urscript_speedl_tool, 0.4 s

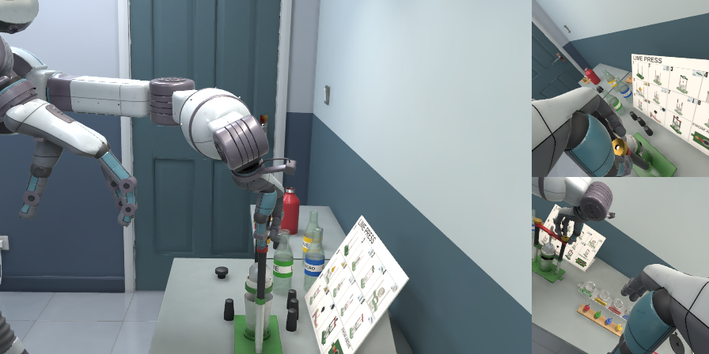R -271 257 761, 0 100 0, 100 0 6, 119, tips 21 -14 152, 30 130 154, 6 130 155. L 17 409 1081, 0 100 -1, -30 -1 -95, 33, tips 22 -31 153, 30 -85 154, 5 -84 154. Base. Camera 702, 1 25 97, 100 -4 0

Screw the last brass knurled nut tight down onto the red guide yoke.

speedl(in_tool([0.000, 0.000, 0.000, 0.00, 0.00, 0.00]), a=5) # right
rq_move(0) # right
set_thumb([0.000, 0.000, 0.000]) # right
set_index([0.000, 0.000, 0.000]) # right
set_middle([0.000, 0.000, 0.000]) # right
speedl(in_tool([0.000, -0.003, -0.004, 0.00, 0.00, -0.66]), a=5) # left
rq_move(210) # left
set_thumb([0.000, -0.012, 0.000]) # left
set_index([0.000, 0.008, 0.000]) # left
set_middle([0.000, 0.016, 0.000]) # left
set_base([0.000, 0.000, 0.000])
